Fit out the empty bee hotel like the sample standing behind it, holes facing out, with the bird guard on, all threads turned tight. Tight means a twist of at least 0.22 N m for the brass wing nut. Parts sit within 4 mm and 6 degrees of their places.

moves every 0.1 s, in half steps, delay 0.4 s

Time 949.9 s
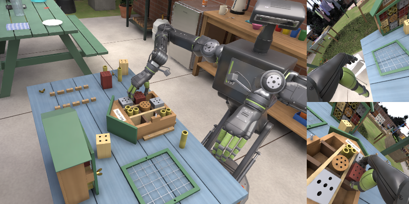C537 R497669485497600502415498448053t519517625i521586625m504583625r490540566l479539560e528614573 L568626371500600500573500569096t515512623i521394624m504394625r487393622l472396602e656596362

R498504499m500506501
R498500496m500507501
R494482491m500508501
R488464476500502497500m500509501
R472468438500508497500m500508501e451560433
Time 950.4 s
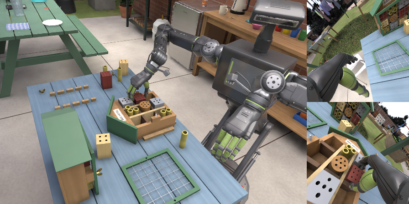C537 R496669485497600502415498447055t518511625i521583625m504580624r490540566l479539560e527615573 L567626371500600500573500569096t515512623i521394624m504394625r487393622l472396602e657596362

R458486400500512497500t499498500m500499500e430584384
R451494380501514498500t498498499i502501500m501496500
R450498377500514500500t497498499m502495500
R451498380499516502500
R451496383499516502500i501500500
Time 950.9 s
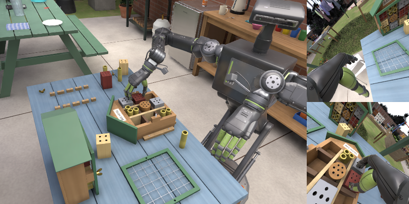C537 R492664479498600501413499450059t518511625i521583625m504588625r490540566l479539560e522621566 L567626371500600500573500569096t515512623i521394624m504394625r487393622l472396602e656596362

R449496381500516500500t499500500m501500500
R448498380499516502500
R448498380499514502500
R450498387499514502500e516472369
R459498409499512502500
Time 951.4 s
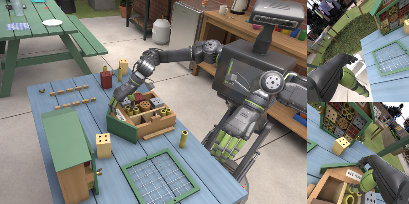C537 R478664446500600501407500463059t516509624i523584625m506584625r490540566l479539560e510637528 L567626371500600500573500569096t515512623i521394624m504394625r487393622l472396602e657596362

R471496435498510503500
R484496465
R491498486
R495500496499502502500
hold
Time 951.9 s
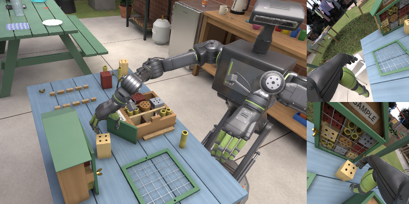C537 R465664416501600502403501475059t515509624i523584625m506584625r490540566l479539560e512632493 L567627370500600500573500569096t515512623i521394624m504394625r487393622l472396602e657596362

hold
hold
hold
hold
R501498506
